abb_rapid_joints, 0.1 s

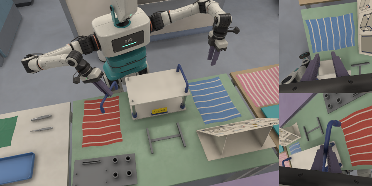R joints 123 80 -94 131 -72 76 -80, 392 -227 308, 38 37 -85, -61 -59 -53, 13. L joints 134 66 -114 94 -73 102 -78, 440 404 310, 6 -1 -100, 97 -24 7, 38. Torso joints 386. Base. Camera 1022 -284 1142, -55 20 -81, 41 91 -5
T_ROB_R: MoveAbsJ [123.2,79.7,-94.2,130.9,-72.2,75.7,-79.8], vmax, fine, tool0;
T_ROB_R: g_MoveTo 12.6;
T_ROB_L: MoveAbsJ [134.0,66.4,-114.3,93.8,-72.9,101.7,-77.7], vmax, fine, tool0;
T_ROB_L: g_MoveTo 38.4;
Set_torso [386.2];
Set_base [0.0,0.0,0.0];

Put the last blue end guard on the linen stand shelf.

T_ROB_R: MoveAbsJ [122.2,75.4,-91.9,132.3,-67.0,73.9,-83.7], vmax, fine, tool0;
T_ROB_R: g_MoveTo 0.0;
T_ROB_L: MoveAbsJ [134.0,66.4,-114.3,93.9,-73.0,101.7,-77.7], vmax, fine, tool0;
